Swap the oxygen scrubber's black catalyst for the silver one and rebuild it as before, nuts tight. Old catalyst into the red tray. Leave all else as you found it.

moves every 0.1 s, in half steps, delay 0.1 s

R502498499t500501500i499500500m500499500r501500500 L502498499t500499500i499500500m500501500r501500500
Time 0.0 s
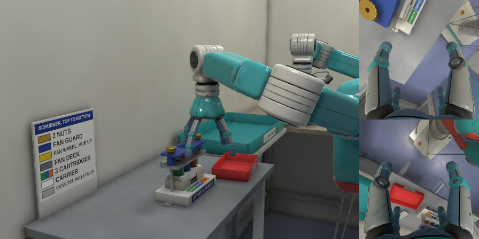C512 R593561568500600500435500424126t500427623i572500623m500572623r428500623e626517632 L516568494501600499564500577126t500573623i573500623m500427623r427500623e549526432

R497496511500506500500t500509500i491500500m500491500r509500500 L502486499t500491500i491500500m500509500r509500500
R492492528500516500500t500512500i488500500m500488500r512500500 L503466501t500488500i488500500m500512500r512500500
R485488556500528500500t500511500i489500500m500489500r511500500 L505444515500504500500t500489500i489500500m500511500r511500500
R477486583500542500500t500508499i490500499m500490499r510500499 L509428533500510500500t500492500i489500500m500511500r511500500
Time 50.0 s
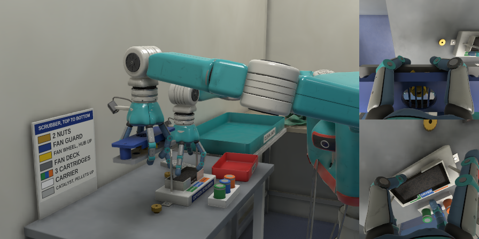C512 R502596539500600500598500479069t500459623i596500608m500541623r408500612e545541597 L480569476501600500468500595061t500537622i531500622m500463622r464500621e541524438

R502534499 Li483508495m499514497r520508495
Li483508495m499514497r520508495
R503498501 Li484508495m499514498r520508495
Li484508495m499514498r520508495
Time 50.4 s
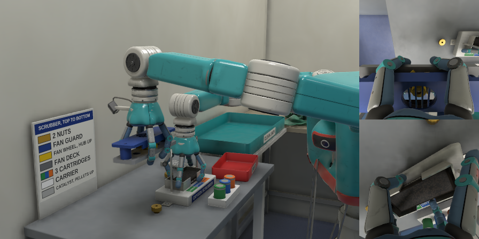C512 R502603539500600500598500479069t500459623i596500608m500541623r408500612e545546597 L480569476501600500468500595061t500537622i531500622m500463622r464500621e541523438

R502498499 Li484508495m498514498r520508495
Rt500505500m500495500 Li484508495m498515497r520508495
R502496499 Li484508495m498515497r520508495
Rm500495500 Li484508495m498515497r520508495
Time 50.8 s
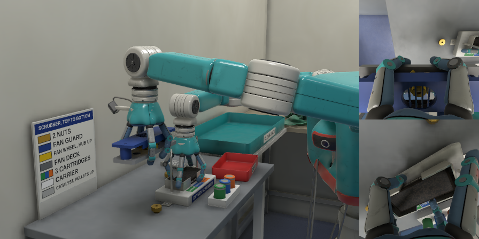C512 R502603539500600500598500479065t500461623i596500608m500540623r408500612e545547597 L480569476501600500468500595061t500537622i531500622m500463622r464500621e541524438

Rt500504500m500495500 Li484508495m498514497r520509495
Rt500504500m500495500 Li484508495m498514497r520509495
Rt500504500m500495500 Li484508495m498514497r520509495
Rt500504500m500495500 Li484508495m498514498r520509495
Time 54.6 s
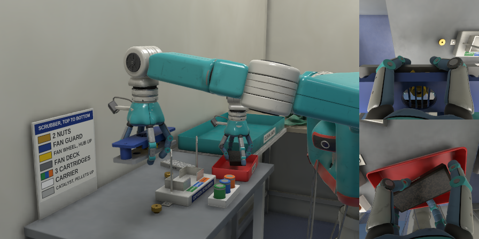C512 R546601584499600500598501517047t500470622i575500622m500530622r423500621e565544654 L480569475501600500468500595060t500537622i530500622m500463621r464500621e541524438

R502536499500500500500 Li484508495m498514497r519509495
R503528501 Li484508495m498514497r519509495
R503516501 Li484508495m498514497r519509495
R502506499 Li484508495m498514497r519509495
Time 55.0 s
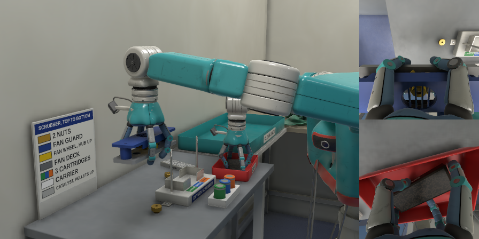C512 R546609584500600500598500518047t500470622i575500622m500530622r423500621e565549653 L480569476501600500468500595060t500537622i530500622m500463621r464500621e541524438

Li484508495m498514497r519509495
Li484508495m498514497r519509495
Li484508495m498514497r519509495
Rt500514495m500479492 Li484508495m498514497r519509495
Rt500499500m500499500 Li485508495m498514497r519509495
Rt500499500m500501500 Li485508495m498514497r519509495
Rt500498500m500502500 Li485508495m498514497r519509495
R502486499t500497500m500503500 Li485508496m498514498r519509496
R503466501t500492500i506500497m500508500r495500497 Li485508496m498514498r519509496
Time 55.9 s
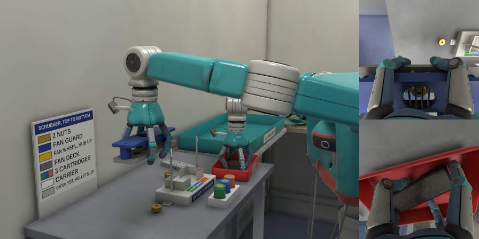C512 R546609584500600500598500518051t500468622i575500622m500533623r423500621e565549653 L480569476501600500468500595060t500537622i530500621m500463621r464500621e541524438

R503436501t500484500i512500494m500516500r489500493 Li485508496m498514498r519509496
R502404499i512500493m500514500r486500491 Li484508495m498514497r520509495
R500382500500504500500t500491500i511500493 Li484508495m497514497r520509495
R496374501500508500500i508500494m500504500r491500494e505426496 Li484508495m497514497r520509495e498500501
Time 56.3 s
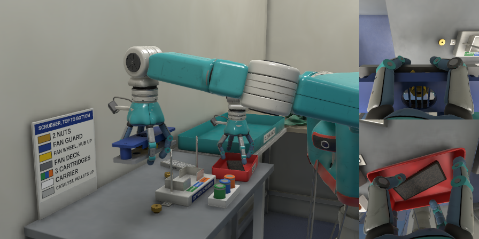C512 R546597584499600500598500518077t500454623i585500617m500545623r414500616e565542654 L480569476501600500468500595061t500537622i531500621m500463621r464500621e541524438

R481386506502528499500i509500493r494500495 Li484508495m497514497r520509495
R459410509502558499500 Li485508495m497514497r520509495
R443442512500578500500r497500498 Li485508495m497514497r520509495
R434470516500588500500 Li485508495m497514497r520509495
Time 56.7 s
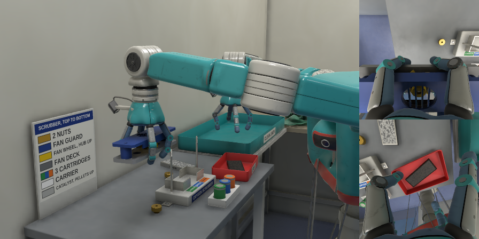C512 R541573585500600501600500495083t500452623i594500610m500548623r406500610e566529652 L480569476501600500468500595060t500537622i530500621m500463621r464500621e541524438

R434488516500592500500i501500499 Li485508496m497514498r520509495
R434494516500594500500e488492483 Li485508496m497514498r520509495
R432496516501594502500e487490481 Li485508496m497514498r520509495
R432498516501594502500e484494478 Li485508495m497514497r520509495
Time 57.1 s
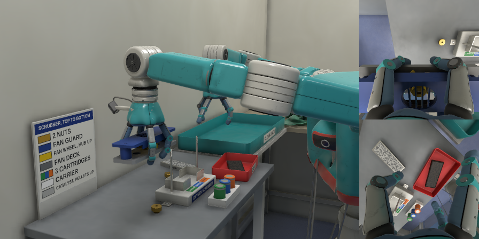C512 R526569589501600500574500433083t500451623i596500609m500548623r404500608e564526649 L480569476501600500468500595061t500537622i530500621m500463621r464500621e541524438

R434498516501592502500e484496478 Li485508495m497514497r520509495
R434498516501592502500 Li485508495m497514497r520509495
R434504516500592500500 Li485508495m497514497r520509495
R434516516500592500500 Li485508496m497514498r520509495
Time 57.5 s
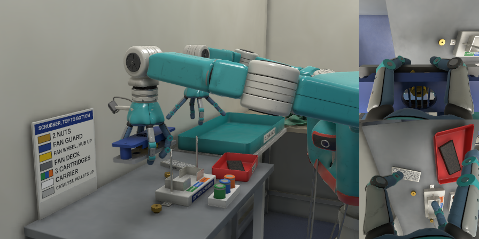C512 R511569592501600501514500401083t500451623i596500609m500548623r404500609e560525644 L480569476501600500468500595060t500537622i530500621m500463621r464500621e541524438

R441542513501580502500 Li485508496m497514498r520509495
R459576509501556502500 Li485508496m497514498r520509495
R479602507501532502500e491546499 Li485508495m497514497r520509495
R492612503501514502500e494550502 Li485508495m497515497r520509495
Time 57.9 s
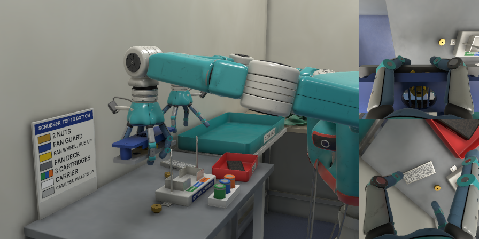C512 R499579595501600500458501409083t500451623i596500609m500548623r404500609e556530639 L480569475501600500468500595061t500537622i531500621m500463622r464500621e541524438

R502596499e497546503 Li485508495m497515497r520509495
R504572499498500501500 Li485508495m497514497r520509495
R502540499 Li485508496m497514497r520509495
R502516499 Li485508496m497514497r520509495
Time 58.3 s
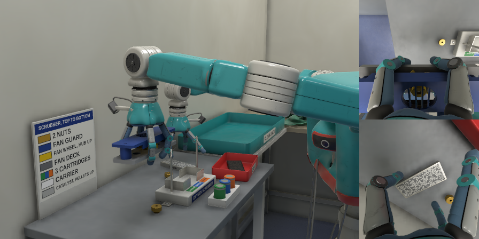C512 R498600595501600500452500412083t500451623i596500609m500548623r404500609e555540639 L480569476501600500468500595061t500537622i530500621m500463621r464500621e541524438

Li485508496m497514498r520509495
Li485508496m497514498r520509495
Li485508495m497514497r520509495
R502504499t500505500m500495500 Li485508495m497514497r520509495
R503516497 Li485508495m497514497r520509495
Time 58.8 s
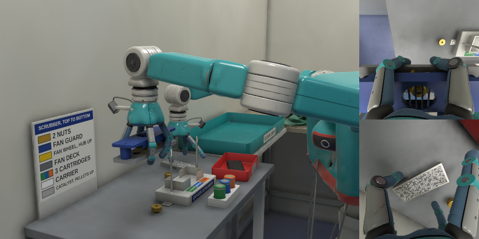C512 R497603595500600500452500412083t500451623i596500609m500548623r404500609e555541639 L480569476501600500468500595061t500537622i531500621m500463621r464500621e541524438

R503528497t500505500m500495500 Li485508496m497514498r520509495
R501530497t500505500m500495500 Li485508496m497514498r520509495
R502522499t500505500m500495500 Li485508496m497514497r520509495
R502510499t500505500m500495500 Li485508496m497514497r520509495
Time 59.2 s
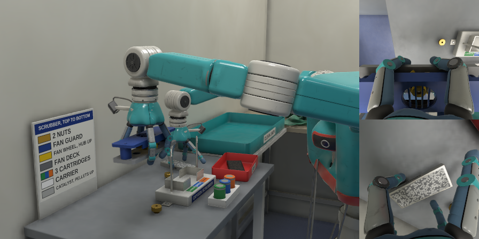C512 R498608595501600500452500412073t500457623i596500609m500543623r404500609e554544638 L480569476501600500468500595061t500537622i530500621m500463621r464500621e541524438

Rt500504500m500495500 Li485508495m497514497r520509495
Rt500504500m500495500 Li485508495m497514497r520509495
Rt500504500m500495500 Li485508495m497514497r520509495
Rt500504500m500495500 Li485508496m497514498r520509495
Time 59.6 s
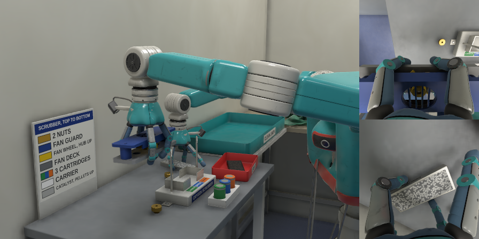C512 R498610595501600500452500412062t500463623i596500609m500538623r404500609e554545638 L480569476501600500468500595060t500537622i530500621m500463621r464500621e541524438

Rt500504500m500495500 Li485508496m497514498r520509495
Rt500504500m500495500 Li485508496m497514498r520509495
Rt500504500m500495500 Li485508496m497514497r520509495
Rt500500501m500499500 Li485508496m497514497r520509495
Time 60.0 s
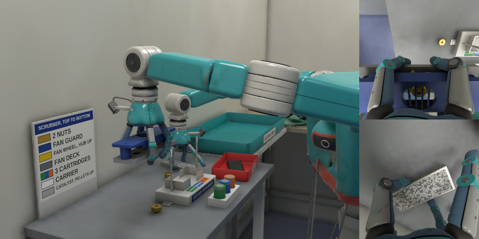C512 R498610595501600500452500412052t500467623i596500609m500533623r404500609e554545638 L480569476501600500468500595061t500537622i531500621m500463622r464500621e541524438

Rt500510497i498500502m500484495r502500502 Li485508496m497514497r520509495
Rt500521492i495500504m500470486r505500504 Li485508495m497514497r520509495
R502488499t500528486m500462478 Li485508495m497514497r520509495
R502470499i495500504r505500504 Li485508495m497514497r520509495
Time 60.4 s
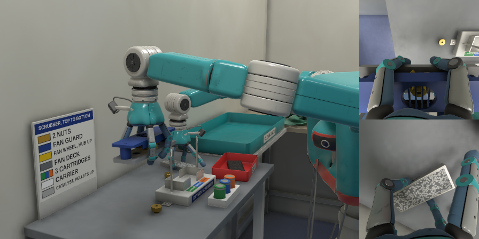C512 R498610595501600500452500412048t500469623i595500610m500530623r405500610e554545638 L480569476501600500468500595060t500537622i531500621m500463621r464500621e541524438

R502444499t500528486i495500504m500463479r505500504 Li485508496m497514498r520509495
R503418501i495500504r505500504 Li485508496m497514497r520509495
R503396501t500527487i494500504r506500504e504442501 Li485508496m497514497r520509495
R503378501i494500504r506500504 Li485508496m497514497r520509495
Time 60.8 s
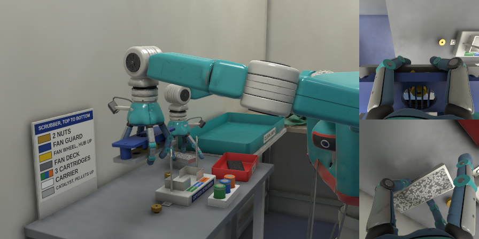C512 R498600595500600500452500412046t500470622i589500615m500530622r411500615e555540639 L480569476501600500468500595060t500537622i530500621m500463621r464500621e541524438

R504376492500494500500 Li485508496m497514498r520509495
R504384482500482500500i495500503r505500503 Li485508496m497514498r520509495
R506410460500462500500 Li485508496m497514498r520509495
R508442434501438502500 Li485508496m496514497r520509495
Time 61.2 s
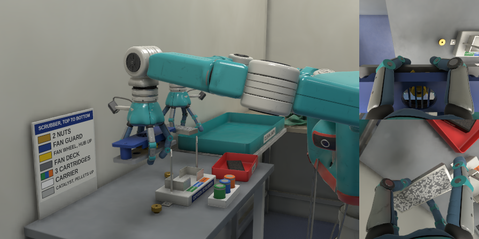C512 R498575593500600500458500409046t500470622i583500618m500530622r417500618e555528637 L480569476501600500468500595061t500537622i531500622m500463621r464500621e541524438

R509470413500420500500i497500501r503500501 Li485508496m496514497r520509495
R509486405500414500500e477494436 Li485508496m496514497r520509495
R510496404500410500500e477494432 Li485508495m496514497r520509495
R510498404501410502500i497500501r503500501 Li485508495m496514497r520509495
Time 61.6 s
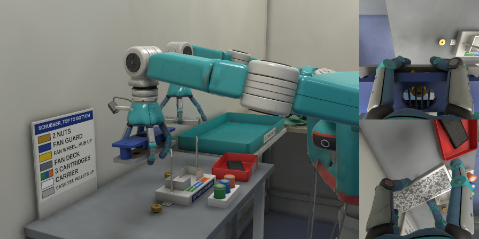C512 R499567576500600500511500401046t500470622i579500620m500530622r421500620e551525625 L480569476501600500468500595060t500537622i531500622m500463621r464500621e541524438

R510498402501410502500 Li485508495m496514497r520509495
R510496402500410500500 Li485508496m496514497r520509495
R510498404500410500500 Li486508496m496514497r520509495
R510500410498414501500 Li486508496m496514497r520509495
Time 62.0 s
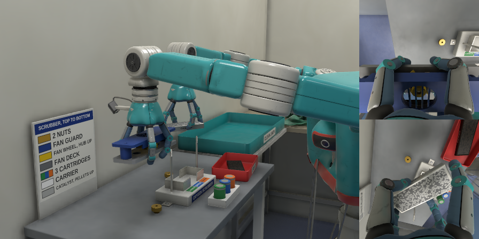C512 R501567555500600500571500429046t500470622i576500621m500530622r424500621e547525609 L480569476501600500468500595060t500537622i530500621m500463621r464500621e541524438

R508514430499432503500 Li486508496m496514498r520509495
R506542456501458508500e496518474 Li485508496m496514498r520509495
R504572480501480510500e495530504 Li485508496m496514498r520509495
R504594494500492513500e492544521 Li486508496m496514497r520509495e500502500
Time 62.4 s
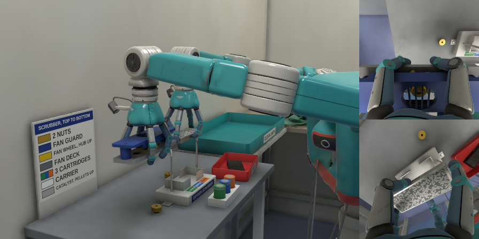C512 R502571539498600500596502472046t500470622i576500621m500530622r424500621e546528597 L480569475501600500468500595061t500537622i530500621m500463621r464500621e541524438

R504590499499498511500 Li485508496m496514497r520509495e504494499
R503568501500500506500 Li485508496m496514497r520509495
R503538501 Li485508496m496514497r520509495
R502514499 Li485508496m496514497r520509495
